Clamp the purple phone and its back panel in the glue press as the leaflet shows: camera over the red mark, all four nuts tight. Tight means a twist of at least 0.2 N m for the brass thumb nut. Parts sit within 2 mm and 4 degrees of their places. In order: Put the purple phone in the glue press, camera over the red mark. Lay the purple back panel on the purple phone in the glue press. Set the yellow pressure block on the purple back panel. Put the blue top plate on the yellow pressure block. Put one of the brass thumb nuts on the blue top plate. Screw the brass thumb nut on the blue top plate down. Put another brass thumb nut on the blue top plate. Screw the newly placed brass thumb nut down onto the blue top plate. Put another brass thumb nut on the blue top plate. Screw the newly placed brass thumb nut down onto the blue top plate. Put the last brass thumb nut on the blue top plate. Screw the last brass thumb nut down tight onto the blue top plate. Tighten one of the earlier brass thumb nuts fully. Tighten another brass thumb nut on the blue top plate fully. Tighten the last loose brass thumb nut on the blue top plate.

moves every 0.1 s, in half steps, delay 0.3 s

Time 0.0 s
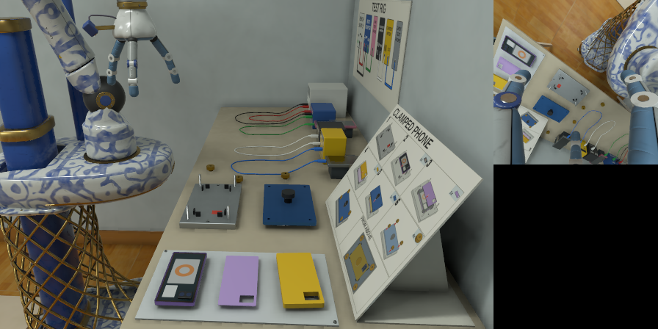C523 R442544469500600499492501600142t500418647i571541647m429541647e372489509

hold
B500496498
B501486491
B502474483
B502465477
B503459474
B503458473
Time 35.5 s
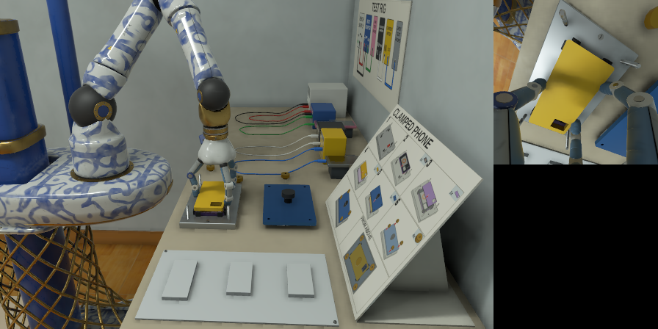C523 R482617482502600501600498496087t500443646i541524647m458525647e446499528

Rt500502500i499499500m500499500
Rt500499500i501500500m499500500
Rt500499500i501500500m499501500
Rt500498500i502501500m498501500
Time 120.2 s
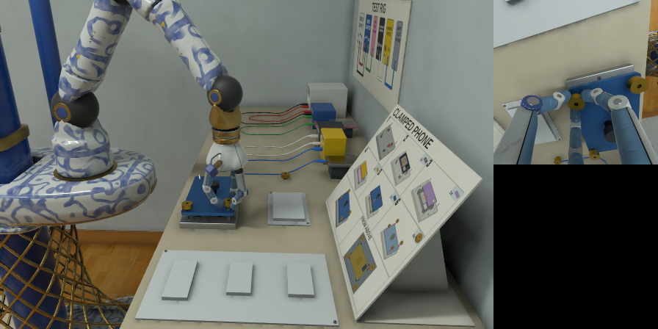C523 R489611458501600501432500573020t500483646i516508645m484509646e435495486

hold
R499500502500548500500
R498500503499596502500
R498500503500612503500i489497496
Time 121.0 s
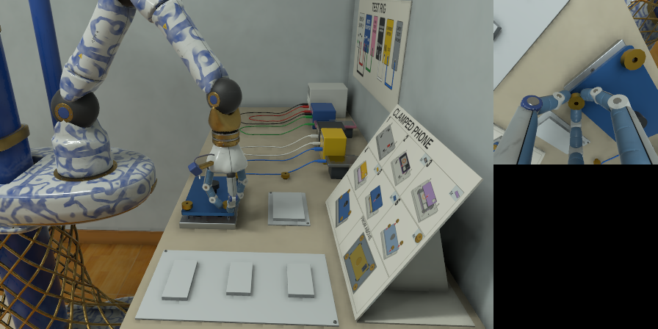C523 R489612458502600501494499600020t500482646i517507646m485509646e437495490

R500500503502616501500i489499495m509494495
R502500501502616501500
R502500501500614503500
R502500501499614502500e519514537
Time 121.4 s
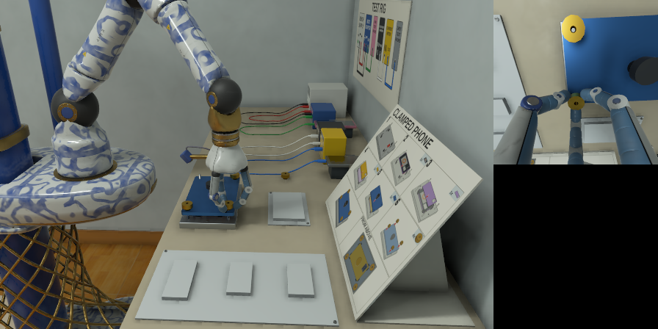C523 R489612458502600501580498559020t500482646i517507646m485509646e440497497

R502500501500616500500
R502500501500616500500
R501500498500614500500e519522537
R501500498500614500500
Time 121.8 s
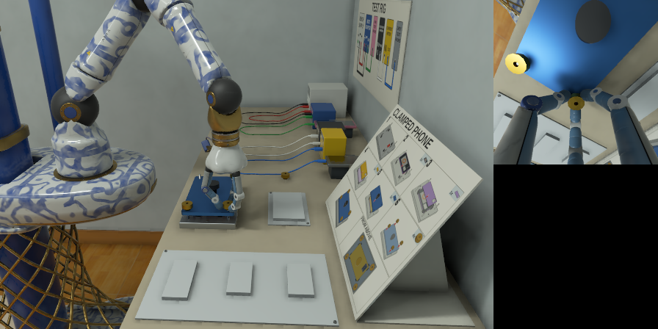C523 R489612459501600501599499487020t500482646i516508646m484509645e444500504

R501498498500614500500
R501498498500616500500
R501500498500616500500e522530537
R500500497501614498500
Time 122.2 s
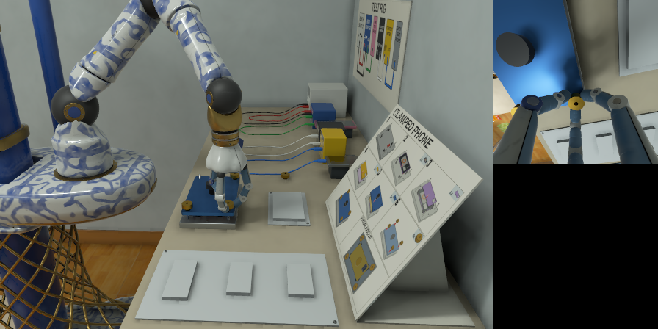C523 R489612459501600501553500415020t500482646i516508646m484509645e448504512

R498498499501614498500
R498498499500616500500e522536534
R500500497502616501500
R498500499502614501500
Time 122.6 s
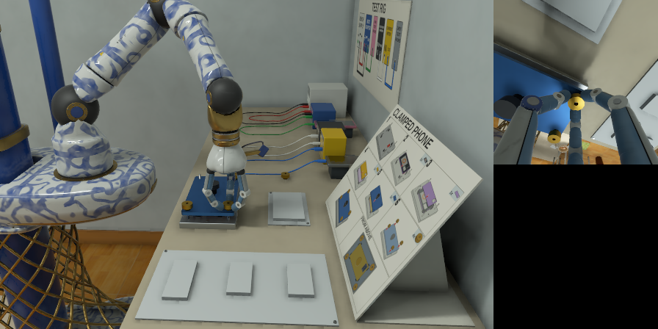C523 R489612459502600501469501405020t500482646i516508646m484509645e452510519

R498498499500610500500t500506497i492499497m507495497e517536528
R500498500500590500500t500502499i497500499m502498499
R498500499500564500500t500499500i501500500m500501500
R497500500500532500500i501500500m499501500
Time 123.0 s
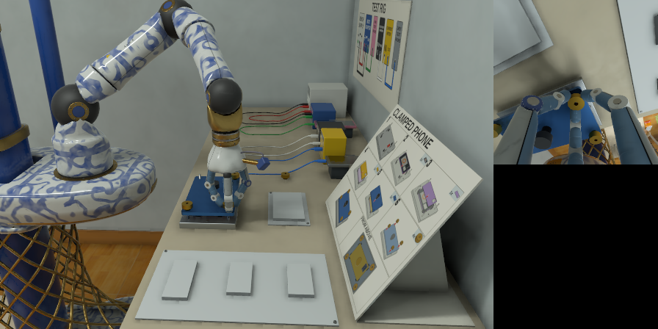C523 R489612459501600501407501463020t500482646i516508646m484509645e456518526

R499498502500510500500t500498500i502501500m499501500
Rt500498500i502502500m498501500
Rt500497500i502502500m497501500
Rt500497500m498501500
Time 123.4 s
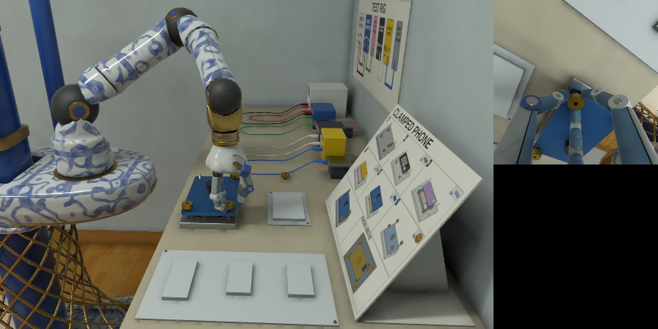C523 R489612459501600501400501502023t500481647i518508646m483510646e457521528

R500500500500492500500t500497500i501502500m498501500
R500500500500452500500i501502500
R498498499500408500500e488476483
R498498499500390500500m499501501
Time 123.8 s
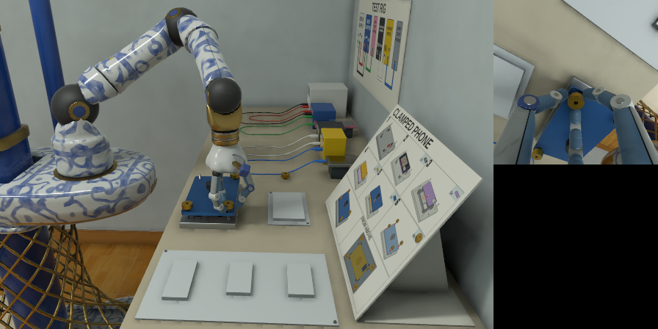C523 R489612459501600501400501501030t500477647i520511646m480511646e457521527

R500498500497388500500
R500498500498388499500
R500500500500388500500e483468472
R498500499500388500500
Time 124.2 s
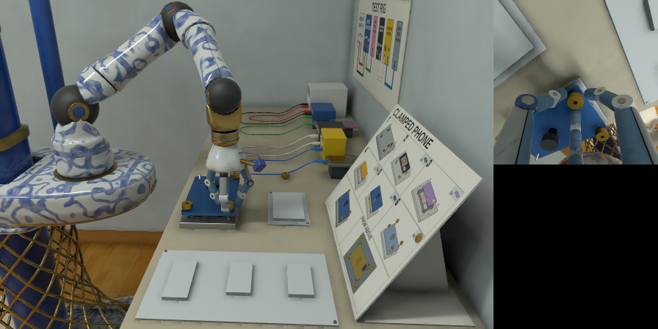C523 R489612459501600501421502439032t500476647i521512646m479512646e454514523

R500500500500388500500
R500498500498388499500
R500498500498388499500e482476471
R500500500500388500500
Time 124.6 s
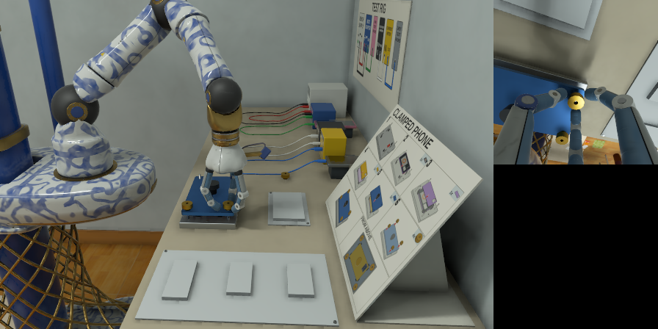C523 R489612459501600501494501400033t500476647i521512646m479512647e450507515

R500500500500388500500
R500498500500388500500
R500498500500388500500e485486471
R500500500500390500500
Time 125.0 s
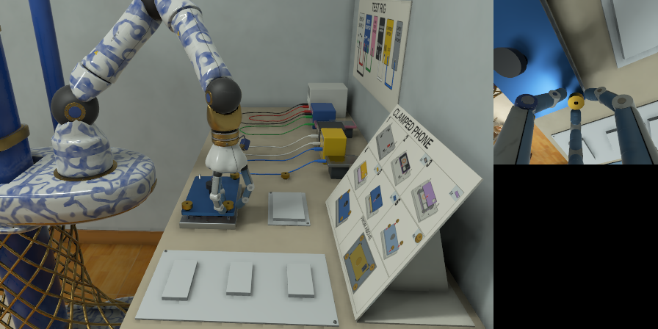C523 R489612459501600501572500431033t500476647i521512646m479512647e446502508

R502500501500388500500
R500500500498388499500
R500500500500388497500
R500498500501388498500e489492474
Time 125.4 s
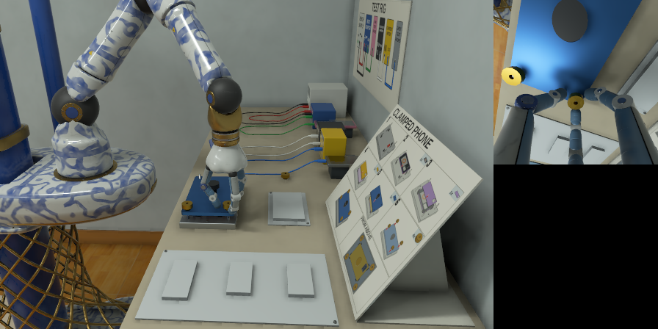C523 R489612459501600501600499509033t500476647i521512646m479512647e442498501

R500498500500390500500
R499500502500390500500
R500500500498388499500
R500500500500388497500
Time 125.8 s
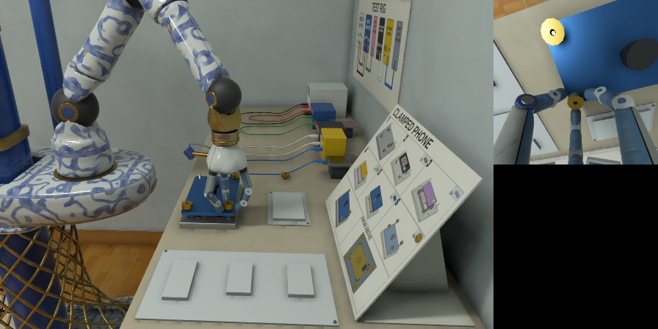C523 R489611459501600501558498582033t500476647i521512646m479512647e439496495

R500500500501388498500t500503500i499499501m503498500
R500498500500388500500t500508500i494496501m508496500e490498480
R500498500498396499500t500507500i495497500m505497500e487498475
R500500500500436497500t500504498i494497497m506497497
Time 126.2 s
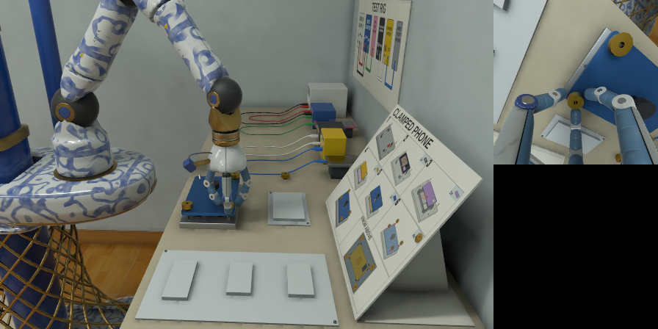C523 R489612459501600501476499597033t500476647i521512646m479512647e436495488

R500500500501488498500t500506496i492495495m508495495e491498483
R500500503502548501500t500506497m509495495
R500498500502594501500t500505498i495497498m506497497
R500498500499612502500t500506498i493498497m506496497
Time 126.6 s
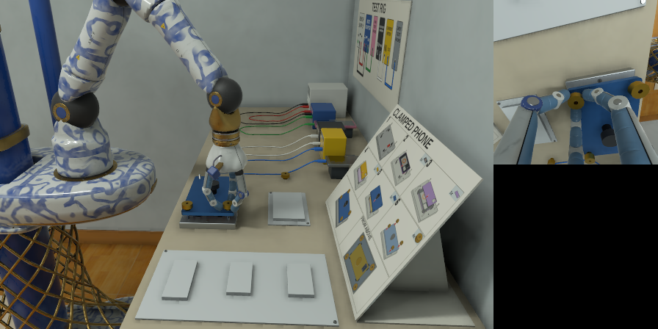C523 R489611458501600501426501567022t500481646i517510646m484509646e434495483

R499498502499618502500i491498496m507494496
R499498502502618501500t500507497i490497496m508493496
R500498500502616501500
R500498500500618503500
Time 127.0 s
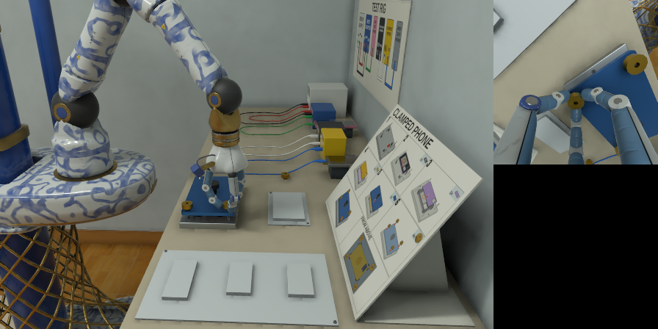C523 R489612458501600500486500599021t500482646i517508646m485509646e436495488

R500498500500618503500
R500500500500616500500
R500498500500618500500e515506534
R500498500502616501500
